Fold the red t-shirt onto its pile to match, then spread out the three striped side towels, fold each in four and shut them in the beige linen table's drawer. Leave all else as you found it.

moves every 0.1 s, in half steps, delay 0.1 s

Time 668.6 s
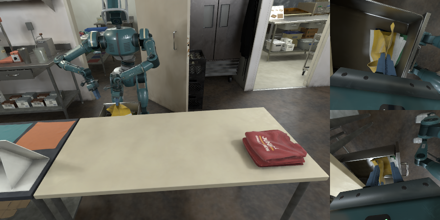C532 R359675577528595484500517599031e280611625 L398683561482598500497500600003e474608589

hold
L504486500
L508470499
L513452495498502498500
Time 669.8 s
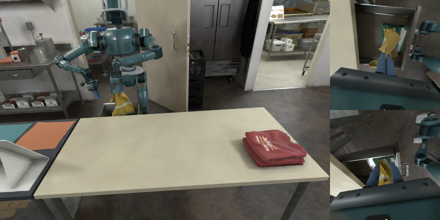C532 R359675577528595484500517599031e280611625 L407651559495599487515514598003e481589587

L517452490484524482500
L515456490484522480500
L515458490484522480500
L515462490484522478500
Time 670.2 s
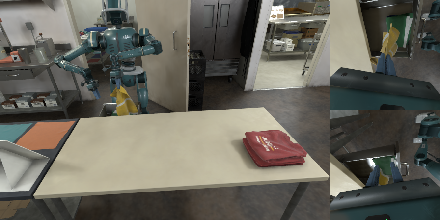C532 R359675577528595484500517599031e280611625 L411642556506597475534522592003e480581587

L515462490486520478500
L515462490485520476500
L515462490485520476500
L515460488485518474500
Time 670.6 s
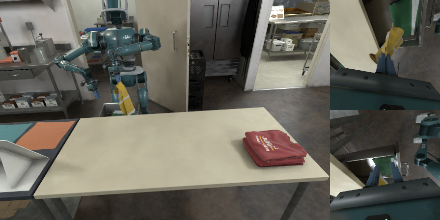C532 R359675577528595484500517599031e280611625 L414634554518591463551524583003e478574587

L516458486485516474500
L518458484485514474500
L518460482485514474500e483462504
L516460482485514472500e479458506
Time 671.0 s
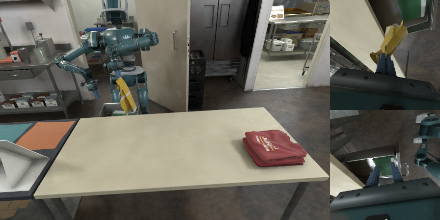C532 R359675577528595484500517599031e280611625 L417626551528583452562522575003e474566587

L516462482483512472500e479464506
L516462482483510472500e481474504
L516464480485510472500e481476504
L517464478485510470500
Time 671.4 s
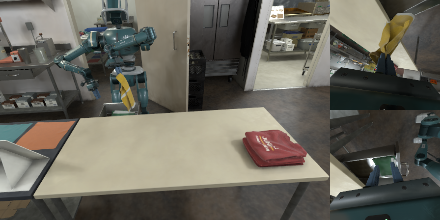C532 R359675577528595484500517599031e280611625 L422617546541568439573515566003e470559588

L517466478483508470500
L517466478483506472500
L517466478483506472500
L515468477483506472500
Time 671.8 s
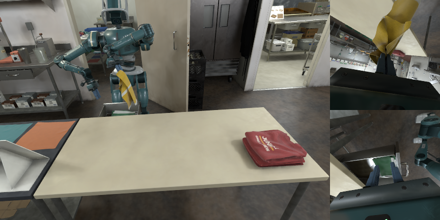C532 R359675577528595484500517599031e280611625 L425610542551549429579507561003e466555590

L515472477483504472500
L512476481485504476500
L508484487490502483500
L503492492495502491500
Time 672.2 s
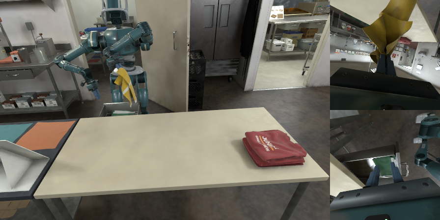C532 R359675577528595484500517599031e280611625 L427606538556534425580500559003e462552590

L502496496498500498500
hold
L500500500
hold
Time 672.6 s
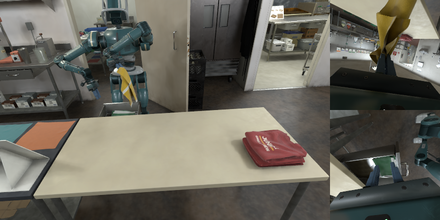C532 R359675577528595484500517599031e280611625 L427605538556534424580500559003e462552590

hold
L500502502
hold
L500502500
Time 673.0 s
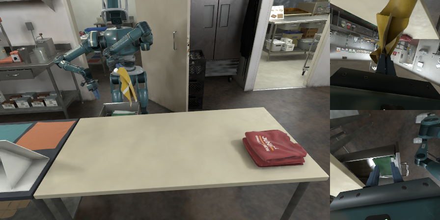C532 R359675577528595484500517599031e280611625 L427606538556534424580500559003e462552590

hold
hold
hold
hold
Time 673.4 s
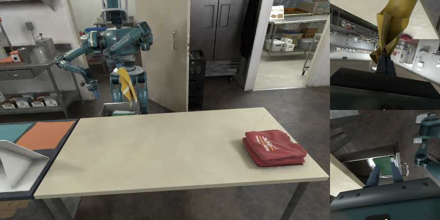C532 R359675577528595484500517599031e280611625 L427606538556534424580500559003e462552590

hold
hold
hold
hold
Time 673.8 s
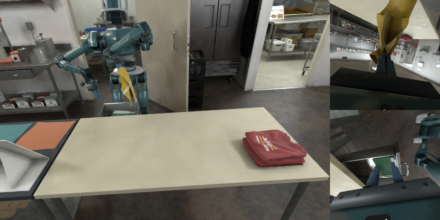C532 R359675577528595484500517599031e280611625 L427606538556534424580500559003e462552590

hold
hold
hold
hold
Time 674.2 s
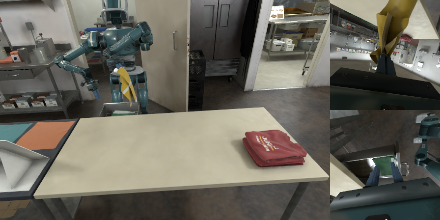C532 R359675577528595484500517599031e280611625 L427606538556534424580500559003e462552590

hold
hold
hold
hold
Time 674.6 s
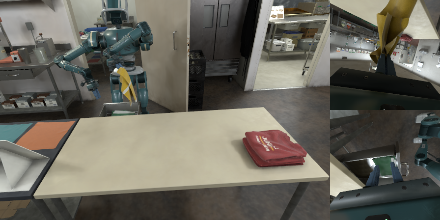C532 R359675577528595484500517599031e280611625 L427606538556534424580500559003e462552590

hold
hold
hold
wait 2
R509486495498506498500
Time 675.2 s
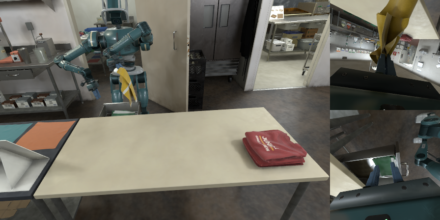C532 R359675577528595484500517599031e280611625 L427606538556534424580500559003e462552590

R517472488494510497506
R530456479491516495500
R541444476487520491506
R547440477483522486500
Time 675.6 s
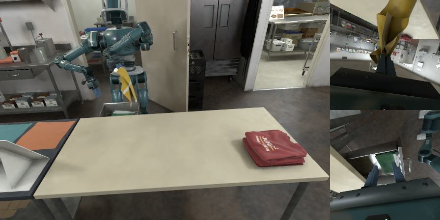C532 R364668574529593476510522597041e282612622 L427606538556534424580500559003e462552590

R549444479482524484504
R550450483480524482500
R548454487480522480503
R545460489480520478500
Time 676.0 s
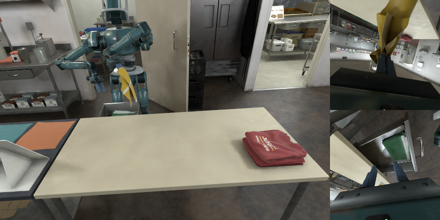C532 R375655570535583456532534589049e286615620 L427606538556534424580500559003e462552590

R544464489483518476503e517520494
R539470490485516474500
R535474492485514472500
R531480493485512470500
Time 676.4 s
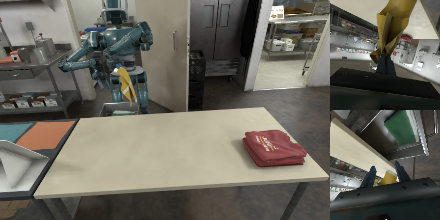C532 R383649568541571443547536580052e289620620 L427606538556534424580500559003e462552590

R527482493487510468503
R525486493489510469500
R523486492492508467500
R523488492492506467500
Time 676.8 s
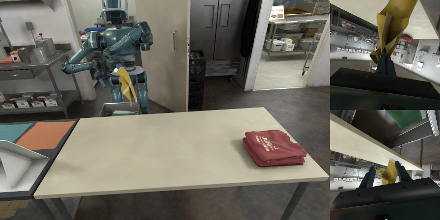C532 R389646566551555434562530573055e290626625 L427606538556534424580500559003e462552590

R523486492490506467504
R527486493490506467500
R529486491488506466503
R534484488486506466500
